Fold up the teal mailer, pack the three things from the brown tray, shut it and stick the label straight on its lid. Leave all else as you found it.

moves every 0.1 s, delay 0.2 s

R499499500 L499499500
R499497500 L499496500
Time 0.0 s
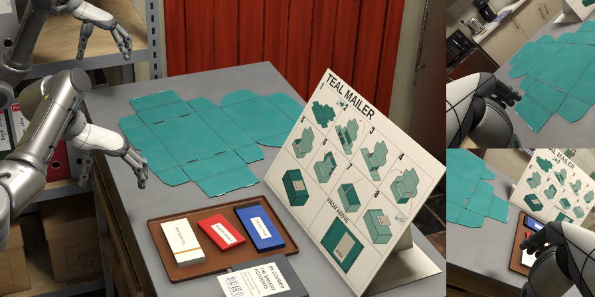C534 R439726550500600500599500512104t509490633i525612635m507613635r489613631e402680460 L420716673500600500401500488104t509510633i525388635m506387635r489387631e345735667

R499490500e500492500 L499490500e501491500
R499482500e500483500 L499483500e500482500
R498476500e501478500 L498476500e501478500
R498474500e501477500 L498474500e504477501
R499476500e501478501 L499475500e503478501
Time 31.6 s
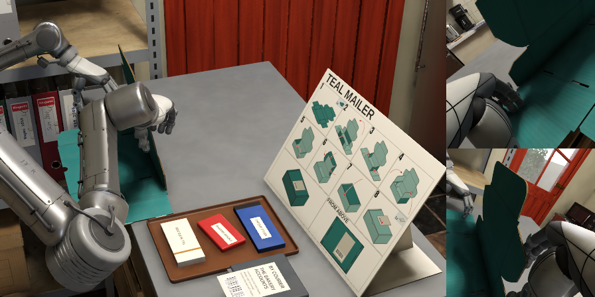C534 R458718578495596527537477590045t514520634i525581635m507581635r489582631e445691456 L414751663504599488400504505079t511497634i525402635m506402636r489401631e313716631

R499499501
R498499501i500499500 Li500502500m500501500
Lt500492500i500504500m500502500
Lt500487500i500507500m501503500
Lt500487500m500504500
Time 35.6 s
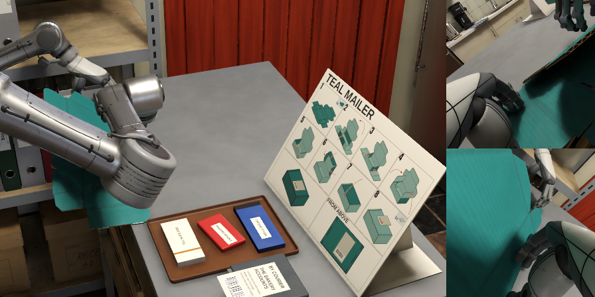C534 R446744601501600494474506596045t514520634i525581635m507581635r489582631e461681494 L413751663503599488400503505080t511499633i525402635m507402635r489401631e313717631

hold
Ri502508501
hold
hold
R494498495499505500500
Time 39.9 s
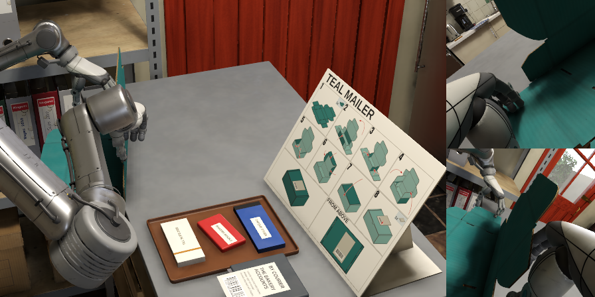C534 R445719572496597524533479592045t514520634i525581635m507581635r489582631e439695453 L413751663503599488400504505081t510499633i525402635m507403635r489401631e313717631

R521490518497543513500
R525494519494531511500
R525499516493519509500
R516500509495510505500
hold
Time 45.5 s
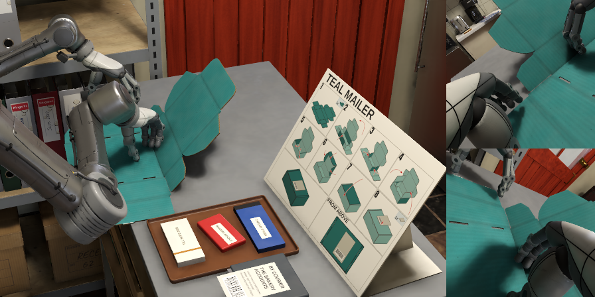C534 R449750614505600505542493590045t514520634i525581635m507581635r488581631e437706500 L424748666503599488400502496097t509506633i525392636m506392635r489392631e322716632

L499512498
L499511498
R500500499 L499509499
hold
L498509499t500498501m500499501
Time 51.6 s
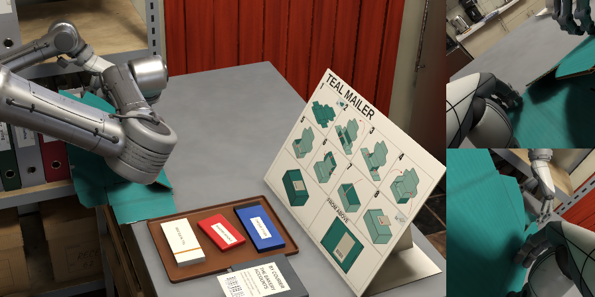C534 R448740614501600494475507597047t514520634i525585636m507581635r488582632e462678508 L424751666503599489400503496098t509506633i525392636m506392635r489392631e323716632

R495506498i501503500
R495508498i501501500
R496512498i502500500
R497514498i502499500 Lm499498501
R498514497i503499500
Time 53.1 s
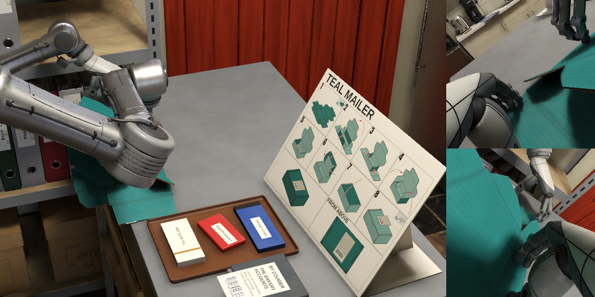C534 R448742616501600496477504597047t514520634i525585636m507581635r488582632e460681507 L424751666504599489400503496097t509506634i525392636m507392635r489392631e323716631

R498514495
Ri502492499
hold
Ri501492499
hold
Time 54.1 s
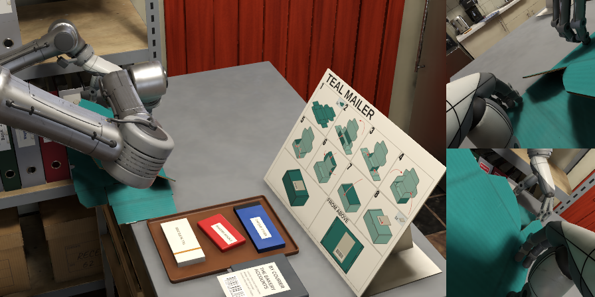C534 R447743616501600496477504597046t514520634i526583635m507581635r488582632e460681507 L424751666504599489400503496097t509506634i525392636m507392635r489392631e323716631

Ri500489499 Lm499500500
hold
hold
Ri500489499
hold
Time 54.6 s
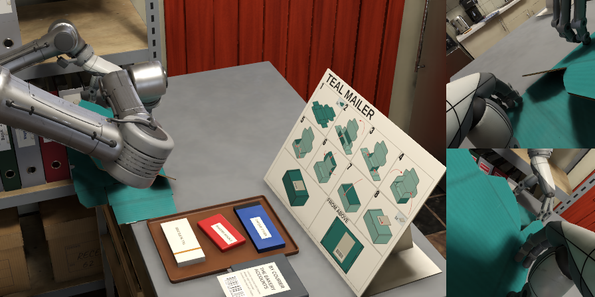C534 R447743616501600496477504597046t514520634i525583636m507581635r488582632e460681507 L424751666504599489400503496098t509506633i525392636m507392635r489392631e323716631

Ri500490499 Lt501491502
Lm499500501
hold
R501505494
R503497493
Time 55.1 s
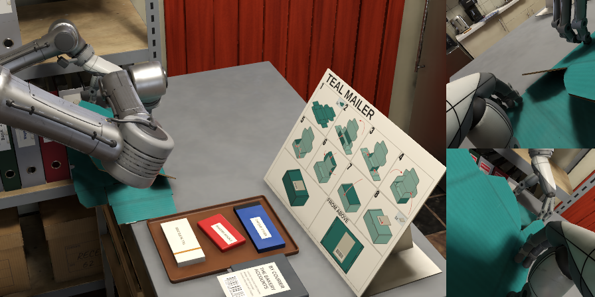C534 R447743616501600496476504597045t514520634i525580635m507581635r488582632e460681508 L424751666503599489400503496097t509506634i525392636m507392635r489392631e323716632

R506490488i501493500
R510486481i501498500 Lm498500502
R511482469501500501500i501501500
R511477456503500501500i501503500 Lt501490502
R511472446508503502500i500505500
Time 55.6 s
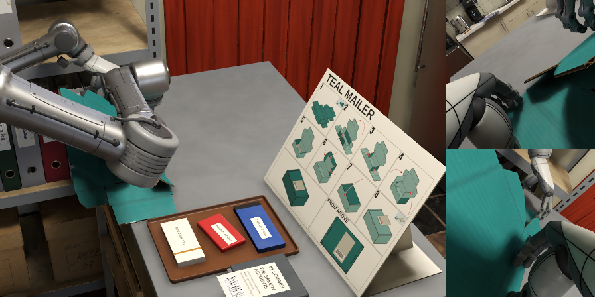C534 R450739611502600494476507597040t514520634i525572635m507581635r488582632e463678503 L424751666504599489400503496098t509506634i525392636m507392635r489392631e323716631

R511468442512507504500i500506501
R512470448514515506500i499506501
R512477459513526507500
R509483475510536508500i499503500 Lm499499500
R507485491508542509500
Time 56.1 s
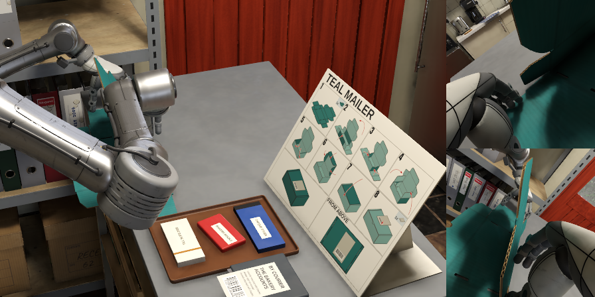C534 R456724584497599511488488599044t514520634i525579636m507581635r488582632e462673467 L424751666504599489400504496097t509506634i525392636m506392636r489392631e322716631

R509486503505546510500i500500499
R512487512501547511500i500499500
R516490517497541511500
R522494518494531511500 Lt501492502
R526497518493523510500
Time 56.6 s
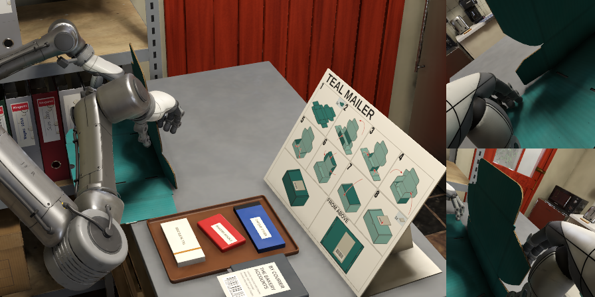C534 R461715580495596527563482575045t514520634i525581635m507581635r488582632e442698463 L424751666504599489400503496097t509506634i525392636m506392635r489392631e323716632

R528500518493517508500 Lt501492501
R521501513494511505500
R509500506497505502500
Lm500499501
hold
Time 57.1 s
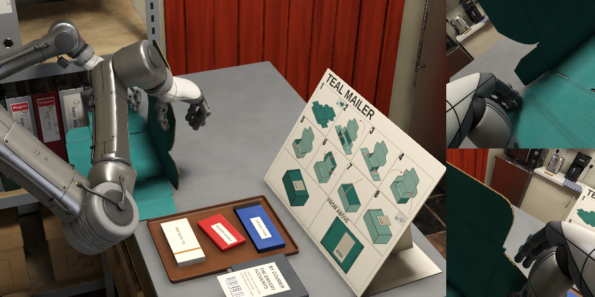C534 R474714588488597519590503544045t514520634i525581636m507581635r488582632e445700486 L424751666504599489400503496098t509507634i525392636m506393635r489392631e323716631

R500500500
R506504485 L497498497499502500500t501493501i500503500m500504501r500504500
R514509460e497497458 L495480493500505499500t501491500i500507500m500508500r500507500
R503515448498495496500 L498473486501511498500t501492500i500509500m500511500r500510500
R481519448496489489500 L502481478502518498500t501492500i500510500m500510500r500511500e503494510
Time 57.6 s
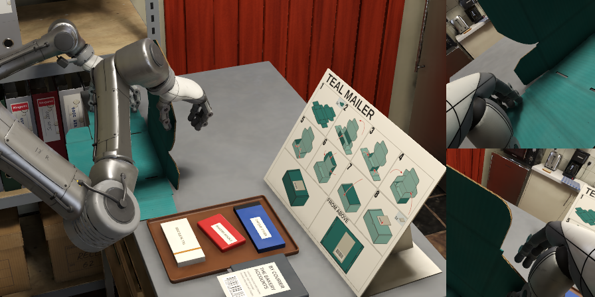C534 R475715586488597519590503543045t514520634i525581636m507581635r488582632e445700485 L424751666503599489400503497093t510502634i525393636m506392636r489393631e322716632

R462523457495485485500 L505491475503523498500t501491500i500510500m500510500r500511500
R452525465493482483500 L507496476504524498500t502490500i500511500m500511500r500511500
R448526469492481483500 L507498479503524498500t502491500i500511500m500511500r500511500
R447527470492481483500e470499459 L508499478503524498500t502491500i500511500m500511500r500511500
R446528473493480483500 L508498477503524498500t502491500i500511500m500511500r500511500
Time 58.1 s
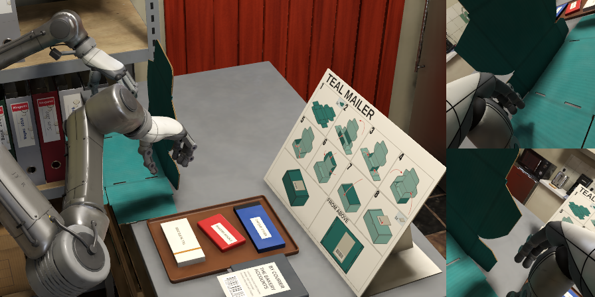C534 R464726561506599510578489562045t514520634i525581636m507581635r488582632e434701455 L426743655503600493405505530064t512489634i525409636m506409636r489409631e323713637

R444530479493479483500 L507498476503524498500t502491500i500511500m500511500r500510500
R443534489493478483500 L507498476503524498500t501491500i500506500m500506500r500505500
R443536500493478484500e476508493 L508498476503523498500t500501500m500501500r500504500
R444536507494478485500e481510502 L512499471503521498500t501485496i499511497m500506498
R444536511494478486500e483513508 L515500464502517498500t500499500i500502500m500502500
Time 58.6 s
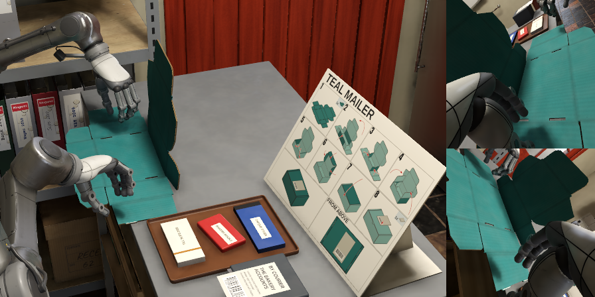C534 R436741549536593504543479588045t514520634i525581636m507581635r488582632e415702437 L430742643505600498429505570034t514475634i525425636m506425636r489425631e329708643

R446536514496478485500e485515513 L516503462501511499500t500499500i500501500m500501500
R448536519498477484500e489515518 L515509465t500491498i500504499m500503499
R457532530503477484500e497515525 L510515476t500501501i500498500m500499500
R471527544510478484500e508516535 L504519489
R484522554515479485500e521514545 L500519499m500498501
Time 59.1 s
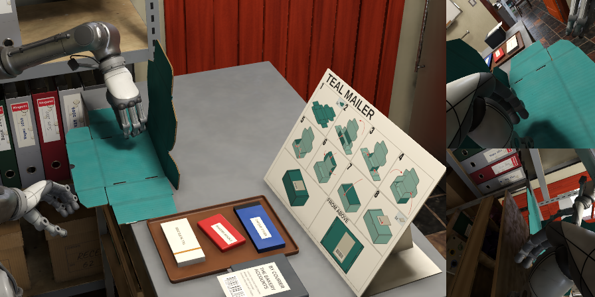C534 R407760556559579516497482598045t514520634i525581636m507581635r488582632e404709442 L438744625507600500450503586025t515470633i525430635m506428635r489427631e340708640

R492519559518479486500e533510556 L500517501
R505512553516483490500 L499512500
R521504543510489494500
R528498532505494498500
R527494521 Lt500502501
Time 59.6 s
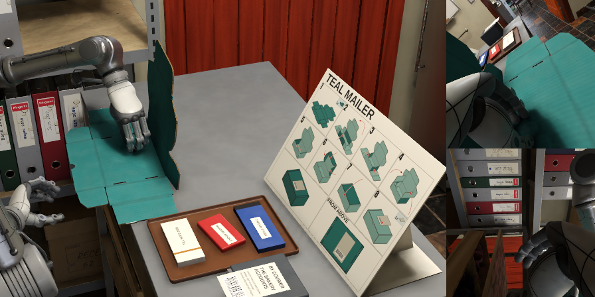C534 R399769584565550556456465583045t514520634i525581636m507581635r488582632e415715466 L440751622508600501449503586027t515470634i525427635m506427635r489427631e341709637

R518494511
R508497504500500500500
Lt500502501
Rr500500499 Lt499503501
hold
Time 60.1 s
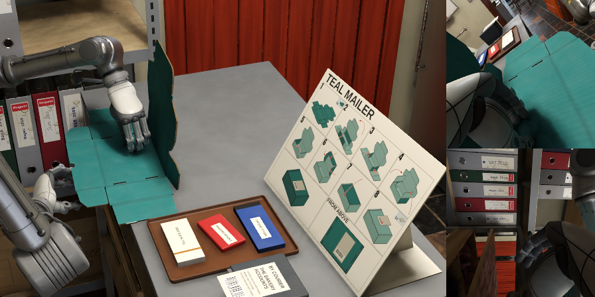C534 R409768594563546562450463578045t514520634i525581636m507581635r489582632e424713474 L440751622507600502449502586027t515471634i525428635m506427635r489427631e341709637

R500496500499500501500
R499485500498499502500r499499500
R499475499496498504500
R502475499495498505500 Li500499501
R504478500495498506500e506494490
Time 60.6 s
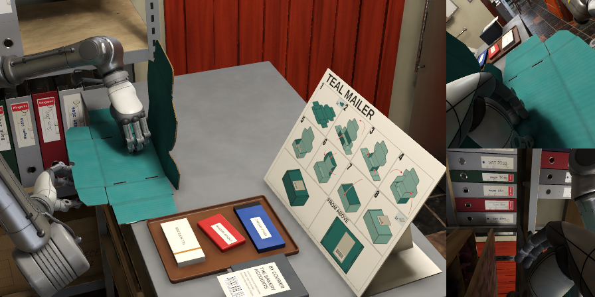C534 R409764594562549561450464579045t514520634i525581636m507581635r489581631e425712471 L440751622507600502449502586027t515471634i525428635m506427635r489427631e341709637

R506477500492498509500r499501501e513491494 Lt499504502
R507476501490498513500e524485500
R509478501489497516500r499501500e538477509
R511480502489498516500e545470516 Li501498500
R512482504488502516500r498502500
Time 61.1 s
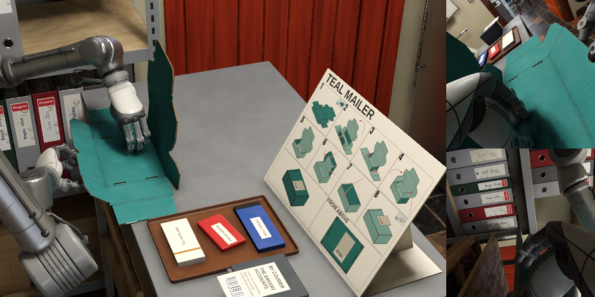C534 R411753593551566556452468582045t514520634i525581636m507581635r489581632e431708468 L440751622507600501449502586027t515471634i525428636m506427635r489427631e341709637

R513484505487504516500r498503500
R514486505487504516500 Li500500499
R516488505487504515500 Li499501500
R516491506488505512500
R516494507488505510500
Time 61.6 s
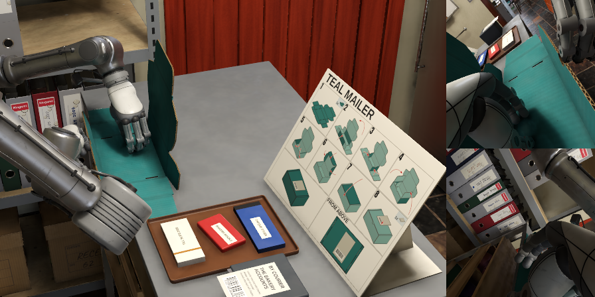C534 R416745594527589537462474589045t514520634i525581636m507581635r489581631e453690479 L440751622507600502449502586028t515471635i526426636m506427635r489427631e341709637

R516496507489505507500
R516498506490505504500 Lt499504501
R515501506491504502500r499501501 Lt499505500
R515503506493504501500e509481519
R515505506494503500500r499500501e507485515
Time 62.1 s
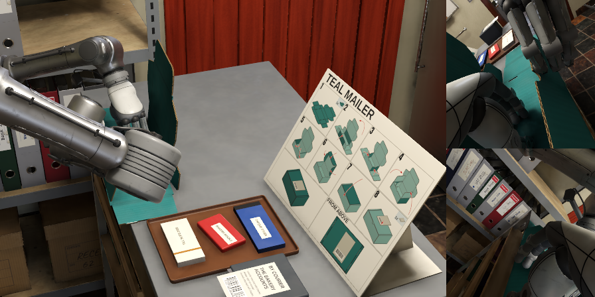C534 R422743596514598516472488595045t514520634i525581636m507581635r489583631e465675491 L440751622507600502449502586028t515471635i525427636m506427635r489427631e341709637

R514506505495502500500r499499500e504490512 L498511501
R512508504496502500500e503494509
R512510504497502500500 Li501500500
R511512502
R510514501 L498511501499500500500
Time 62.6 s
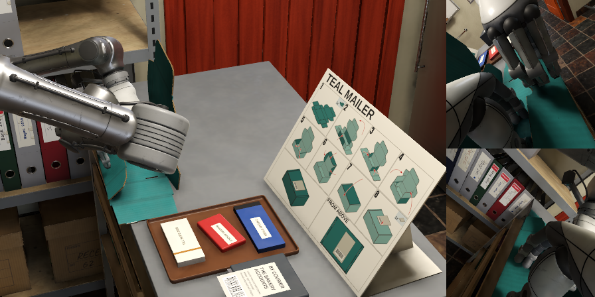C534 R428744598513599506474498597045t514520634i525581636m507581635r490582631e469668498 L440751622507600501450503586029t515472634i524427636m506427635r489427631e341709637

R508513500r497501502 Lt499504502
hold
Rr496502503 Lt499503502i500499500
L498511501
R507510499r496503504
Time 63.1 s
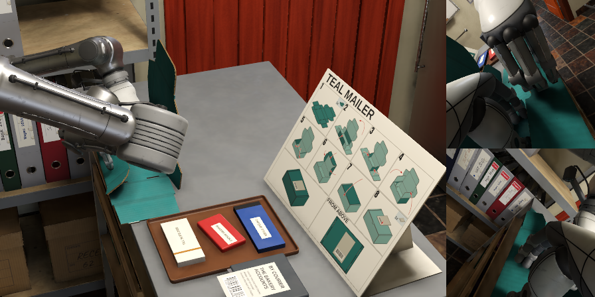C534 R429746599513599507474497596045t514520634i525581636m507581635r490580629e468668498 L440751622508600502450503586028t515472634i525427636m506427635r489427631e341709637

hold
Lt499505501
R508512499r497504503 Li500501500
R508514499r497505503
hold
Rr497506503
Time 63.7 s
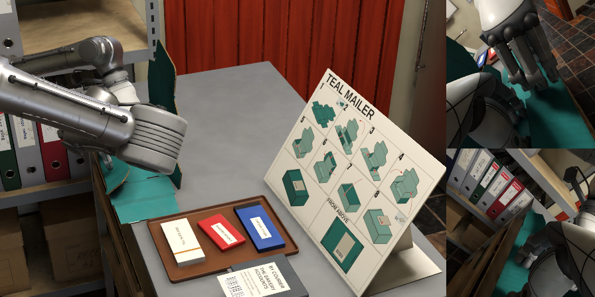C534 R428745599514599507474497596045t514520634i525581636m507581635r489580631e468669498 L440751622508600502450502586028t515471635i525427636m506427635r489427631e341709637

R508513499496503501500 Lt499505500
Rr497507503
hold
hold
Rr496507504 Li500499500
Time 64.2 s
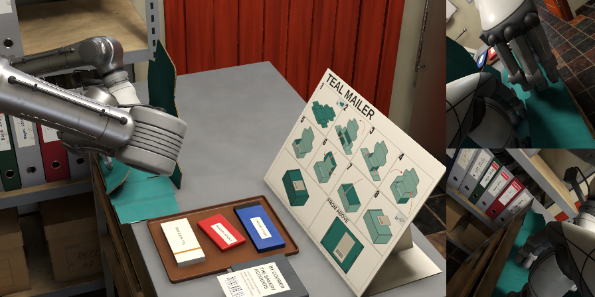C534 R429746599514599507474497596045t514520634i525581636m507581635r489580631e468669498 L440751622508600502450502587028t515472634i525428635m506427635r489427631e341709637

Rr496508504
hold
Lt499504502
Rr497509503
hold
Rr497510503
hold
Rr497510503
hold
Rr497511503
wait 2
R508511500
R507505499497501501500
R504499499498500501500r496511503
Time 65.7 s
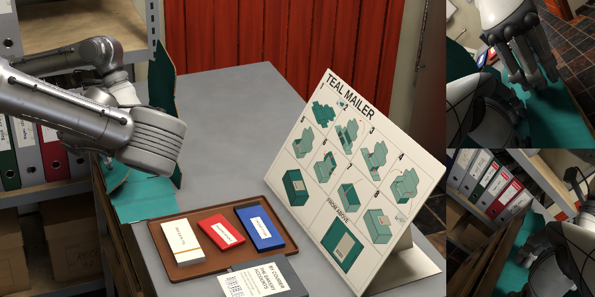C534 R429745599514599507474496596045t514520634i525581636m507581635r489581631e468669498 L440751622508600502450502587028t515472634i525427635m506427635r489427631e341709637

R497496498501501502500
R490495496504500501500
R485497494508498499500r498506500 Lt499504501
R483500493511497497500r499503500
R483504493513496494500r499500500
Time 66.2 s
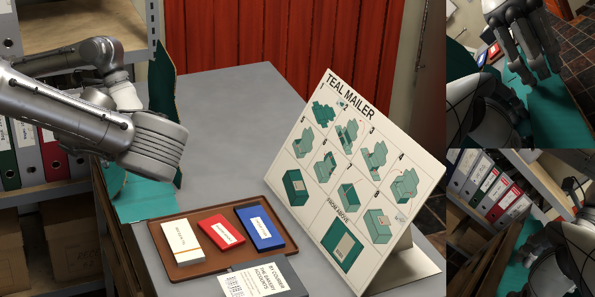C534 R425742596514598514471490595045t514520634i525581636m507581635r485591634e467672492 L440751622507600502449502586028t515471634i525427635m506427635r489427631e341709637

R483508493514496491500r500497500
R483511494514497488500r501496499e469538473
R484513495514497486500r503492498e466537475 Lt499505500
R487514496512497486500r503492498
R490513496510497489500
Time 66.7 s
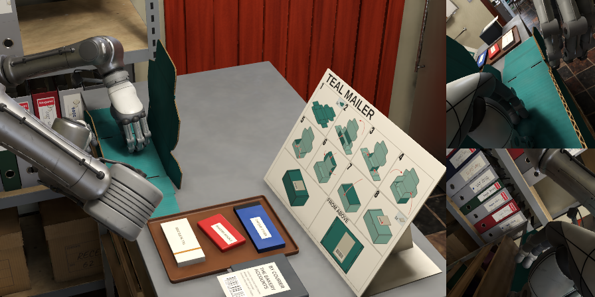C534 R416745594529587540460473588045t514520634i525581636m507581635r486588633e453691477 L440751622507600502450502586028t515471634i525427635m506427635r489427631e341709637

R494508498505498494500r501497499
hold
Lt499504502
hold
R500498493
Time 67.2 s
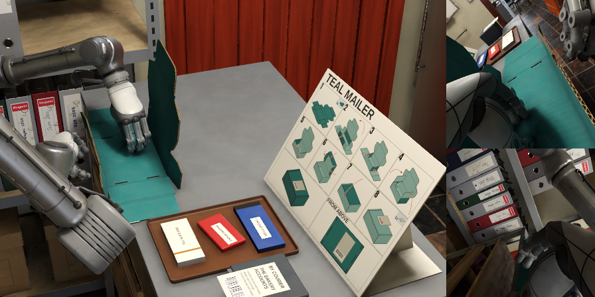C534 R414748593537580548455471584045t514520634i525581636m507581635r488581631e445698473 L440751622507600501450503586029t515472633i525428635m506427635r489427631e341709637

R502492469 Lt499504502
R504488450501502502500
R504487447503505509500
R503489456505509516500e471493441
R501494472507515525500e455506450 Lt499505501
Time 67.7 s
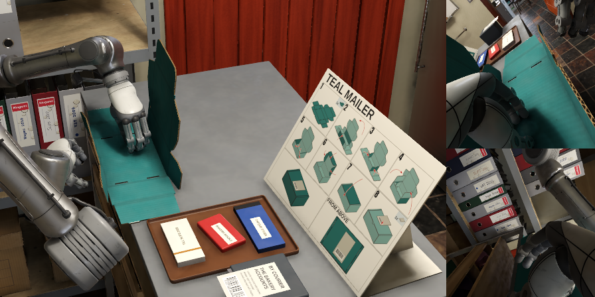C534 R415744578535581548458468585045t514520634i525581636m507581635r488581631e443694459 L440751622507600502450502586028t515471634i525427635m506427635r489427631e341709637

R500498485508518532500e439519460
R500500490509520534500e430523469
R499501491509521534500e427523478
R499502492509520534500e427521486 Lt499504501
R499502492509520534500
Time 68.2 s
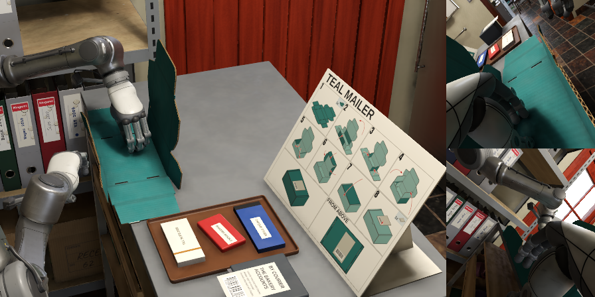C534 R414742566505584554508446584045t514520634i525581636m507581635r488581631e418698435 L440751622507600502450502586028t515472635i525427635m506427635r489427631e341709637

R499503492509521534500
R499503493509521534500
R498503493509521534500 Lt499504500
R498504493509521535500
R499505494509520534500
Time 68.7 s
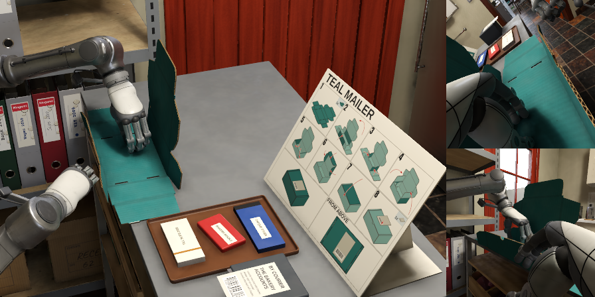C534 R412742562477567571569459560045t514520634i525581636m507581635r488581631e383706430 L440751622507600502450502586028t515472635i525427635m506427635r489427631e341709637

R503505497508519531500
R512507505505514522500
R517508510503508513500
R512505507
Lt499503502
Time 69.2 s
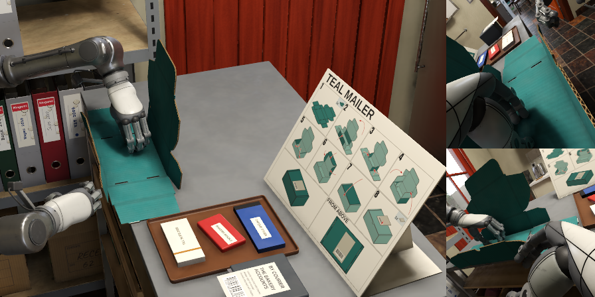C534 R415744562473541587595498531045t514520634i525581636m507581635r488581631e362709436 L440751622508600502450502586029t515472634i525427635m506427635r489427631e341709637

hold
hold
R507500504
R515500507
R522500508
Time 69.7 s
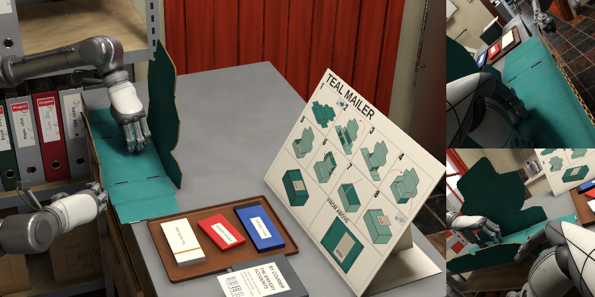C534 R417745563473540588596500529045t514520634i525581636m507581635r488581631e363710438 L440751622507600502450502586028t515471634i525427635m506427635r489427631e341709637

R526500509
R523500511
R517500512
R513500515
R512499518
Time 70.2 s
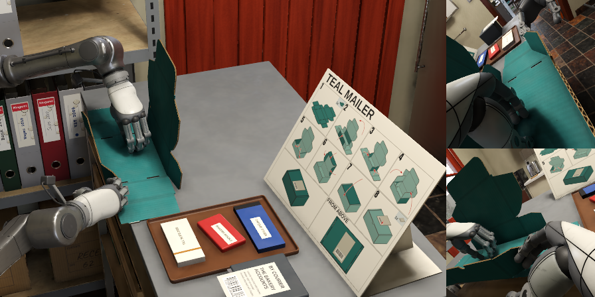C534 R429745568473540588596500529044t514520634i525581636m507580635r488581631e374713441 L440751622507600502450502586028t515471634i525427635m506427635r489427631e341709637

R508499520 Lt499504500
R503500519
R501500512i501503500
Re504500502
hold
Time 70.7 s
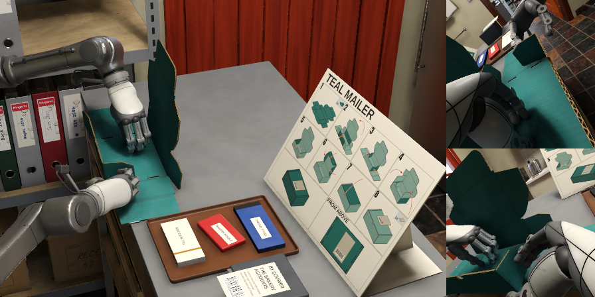C534 R433745577473540588596500529044t514520634i524579635m507581635r488581631e380717449 L440751622507600502450502586029t515472634i525427635m506427635r489427631e341709637

Lt499503501
hold
R499500501r500499500 Lt500502502
R499500507t501504500i500496500m500496500r500496500
R498501516t501507500i500492500m500493500r500492500
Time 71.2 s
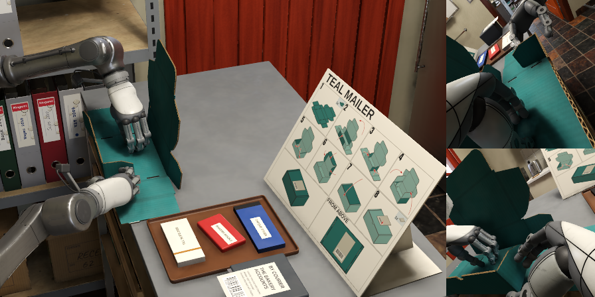C534 R433745577473540588596500529045t514520634i525581635m507581635r488581631e381717450 L440751622507600502450502586029t515472634i525427635m506427635r489427631e341709637

R496501520t502510500i500489500m500490500r500490500
R493500519i500493500m500496500r500495500
R492500516t501510498i499494499m500497499r500496500
R493500514t500504499i499499499m500500499r500498500
R495500512t500504499i499498499m500497499r500496500
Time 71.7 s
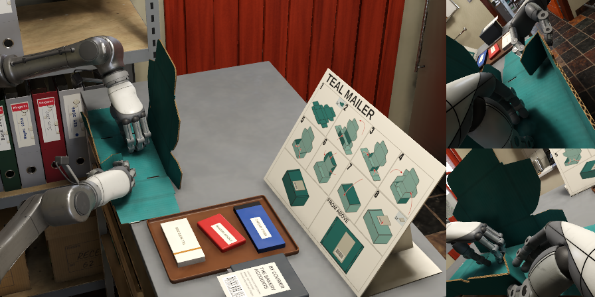C534 R431745585473540588596500529026t515530634i525571635m507573635r488572631e380720456 L440751622507600502450502586028t515471634i525427635m506427635r489427631e341709637

R498499511t499503500i500498500m500498500r500496500
R500500509t499504499i500497500m500498500
R502500507t500506499i500497500m500498500
R502500505t500508498i500496499m500497500r500498500
Rt500509498i500496499 Lt499504500
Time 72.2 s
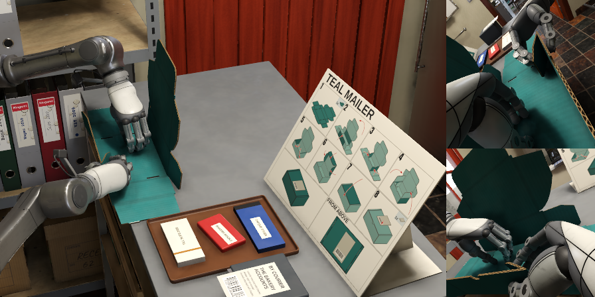C534 R430745590473540588596500529020t516533633i524568635m507570634r488567631e379722462 L440751622507600502450502586028t515471634i525427635m506427635r489427631e341709637

Rt499509498i500495499m500497500r500498500
R500500501t499509498i500495499m500497500r500498500
Rt499509497i500495498m500497499
Rt499510497i499494499m500497499r500498500
Rt498509497m500497499r500498500
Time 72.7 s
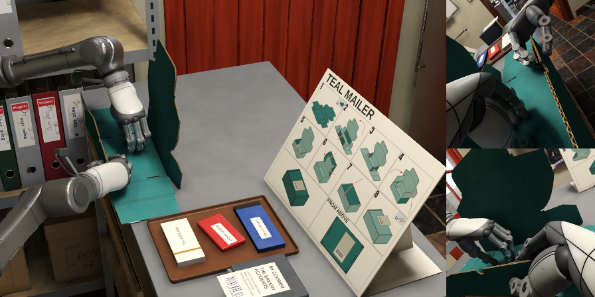C534 R430745591473540588596500529009t517539632i524563634m507566634r488564631e379722463 L440751622507600502450502586028t515472634i525427635m506427635r489427631e341709637

Rt498504499i500498500m500499500
Rt497502500i500499500m500500501 Lt499503502
R500499499t499501500
R500499497t500501500i499500500m500501500r500501500 Lt499502502
R501499492t500501499i500501500r500502500
R503500487t500500499m500502499
